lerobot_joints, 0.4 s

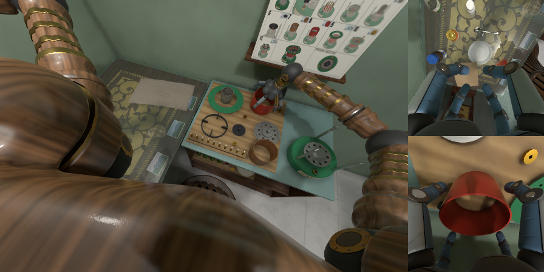R joints 38 71 -93 91 59 -73 -3, 797 -127 856, 30 8 -95, 47 86 22, 171, tips 0 -96 179, 95 0 179, 0 95 179, -95 0 179. L joints 45 99 72 115 -106 -103 -12, -7 733 1211, 0 0 -100, 88 -47 0, 50, tips 0 35 179, 35 0 178, 0 -35 178, -34 0 178. Torso joints 334. Base. Camera 92 25 1556, 39 16 -91, 37 -93 0
{"right_j1.pos": 37.6, "right_j2.pos": 70.6, "right_j3.pos": -93.4, "right_j4.pos": 91.2, "right_j5.pos": 58.6, "right_j6.pos": -73.4, "right_j7.pos": -3.4, "right_grip.pos": 88, "right_thumb_x.pos": 0.0, "right_thumb_y.pos": -95.6, "right_thumb_z.pos": 178.8, "right_index_x.pos": 95.3, "right_index_y.pos": 0.0, "right_index_z.pos": 179.2, "right_middle_x.pos": 0.0, "right_middle_y.pos": 95.3, "right_middle_z.pos": 179.2, "right_ring_x.pos": -95.3, "right_ring_y.pos": 0.0, "right_ring_z.pos": 179.2, "left_j1.pos": 45.4, "left_j2.pos": 98.8, "left_j3.pos": 71.6, "left_j4.pos": 115.3, "left_j5.pos": -106.0, "left_j6.pos": -102.7, "left_j7.pos": -11.6, "left_grip.pos": 26, "left_thumb_x.pos": 0.0, "left_thumb_y.pos": 35.2, "left_thumb_z.pos": 178.7, "left_index_x.pos": 34.5, "left_index_y.pos": 0.0, "left_index_z.pos": 178.5, "left_middle_x.pos": 0.0, "left_middle_y.pos": -34.5, "left_middle_z.pos": 178.5, "left_ring_x.pos": -34.5, "left_ring_y.pos": 0.0, "left_ring_z.pos": 178.5, "t1.pos": 334.4, "forward.pos": 0.0, "left.pos": 0.0, "turn_left.pos": 0.0}

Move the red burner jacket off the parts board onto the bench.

{"right_j1.pos": 37.5, "right_j2.pos": 70.1, "right_j3.pos": -93.7, "right_j4.pos": 90.8, "right_j5.pos": 57.9, "right_j6.pos": -72.9, "right_j7.pos": -3.5, "right_grip.pos": 88, "right_thumb_x.pos": 0.0, "right_thumb_y.pos": -95.8, "right_thumb_z.pos": 178.8, "right_index_x.pos": 95.8, "right_index_y.pos": 0.0, "right_index_z.pos": 179.2, "right_middle_x.pos": 0.0, "right_middle_y.pos": 95.8, "right_middle_z.pos": 179.2, "right_ring_x.pos": -95.8, "right_ring_y.pos": 0.0, "right_ring_z.pos": 179.2, "left_j1.pos": 45.4, "left_j2.pos": 98.8, "left_j3.pos": 71.6, "left_j4.pos": 115.3, "left_j5.pos": -106.0, "left_j6.pos": -102.7, "left_j7.pos": -11.7, "left_grip.pos": 26, "left_thumb_x.pos": 0.0, "left_thumb_y.pos": 35.2, "left_thumb_z.pos": 178.7, "left_index_x.pos": 34.9, "left_index_y.pos": 0.0, "left_index_z.pos": 178.6, "left_middle_x.pos": 0.0, "left_middle_y.pos": -34.9, "left_middle_z.pos": 178.6, "left_ring_x.pos": -34.9, "left_ring_y.pos": 0.0, "left_ring_z.pos": 178.6, "t1.pos": 334.5, "forward.pos": 0.0, "left.pos": 0.0, "turn_left.pos": 0.0}
